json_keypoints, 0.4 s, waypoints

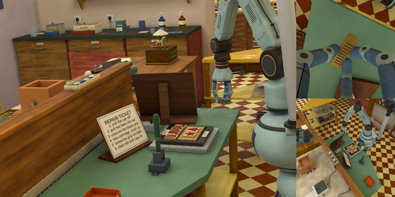R 259 -293 76, -1 -3 -100, 11 99 -3, 16, tips 0 -18 147, 11 9 145, -11 9 145. Base. Camera -141 1678 650, 35 -90 -26, -94 -34 -8
{"arm": {"points": [260.4, -289.4, 196.2, 256.9, -311.1, 76.9, 260.7, -275.7, 75.7], "thumb": [0.0, -18.5, 146.9], "index": [11.3, 9.2, 144.7], "middle": [-11.2, 9.0, 145.1]}, "base": [0.0, 0.0, 0.000]}

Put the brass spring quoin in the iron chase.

{"arm": {"points": [257.8, -186.4, 236.7, 259.3, -201.8, 117.2, 269.5, -183.3, 116.8], "thumb": [0.0, -10.2, 143.5], "index": [8.3, 4.3, 142.6], "middle": [-6.7, 3.4, 142.1]}}
